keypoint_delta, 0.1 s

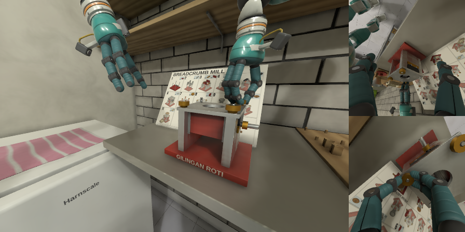R 182 31 317, 0 100 0, -94 0 -34, 16, tips 0 -17 145, 12 14 146, -12 16 146. L -98 -9 304, 42 91 0, -1 0 100, 126, tips 0 75 146, 12 -74 146, -12 -74 147. Base. Head -20 14. Camera 187, 0 24 97, 100 0 0

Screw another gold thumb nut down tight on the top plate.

R500500500504500501496500499t500498500i500503500m500502500 L500500500t500500500i500500500m500500500 B500500500
